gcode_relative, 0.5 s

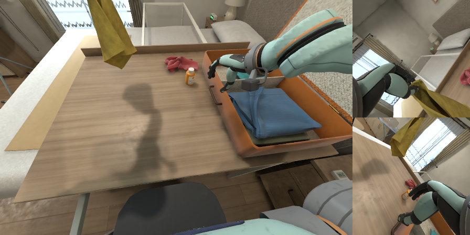R 444 -190 183, 16 6 -98, 92 34 18, 48, tips 12 9 104, 18 69 105, 3 70 105. L 663 131 414, 36 -10 -93, -90 24 -37, 2, tips 14 -34 103, 18 -50 105, 4 -48 104. Base. Head -9 46. Camera 170 -13 428, 54 -10 -84, -15 -99 3

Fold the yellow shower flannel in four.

T1 G91 G1 X31.1 Y2.5 Z14.5 A6.2 B4.8 C-0.2 S48.0
T2 G91 G1 X0.0 Y0.0 Z0.0 A0.0 B0.0 C0.0 S0.0
